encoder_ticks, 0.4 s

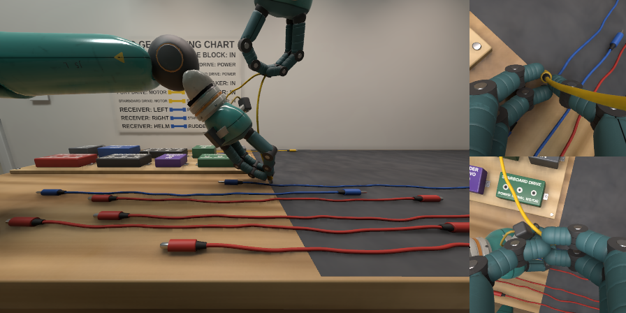R joints 128 61 -70 110 92 -86 155, 515 -58 209, 39 14 -91, 27 -96 -4, 0, tips 0 -6 129, 12 3 130, -12 4 131. L joints 94 51 -64 112 -102 53 -55, 486 -59 30, 16 -64 -75, -75 -57 32, 0, tips 0 8 144, 12 -12 147, -12 -2 144. Torso joints 395. Base. Head 0 13. Camera 190 0 124, 98 0 -22, 0 -100 0
3505,2736,1253,3300,3099,1072,3812,0,0,-6,129,12,3,130,-12,4,131,3114,2629,1319,3323,888,2647,1425,0,0,8,144,12,-12,147,-12,-2,144,395,0,0,2048,2048,2191

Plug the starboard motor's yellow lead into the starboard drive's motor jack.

3493,2765,1261,3314,3110,1073,3780,0,0,-2,126,12,0,129,-12,0,129,3126,2643,1328,3334,901,2663,1433,0,0,1,141,12,-1,143,-12,0,143,395,0,0,2048,2048,2191
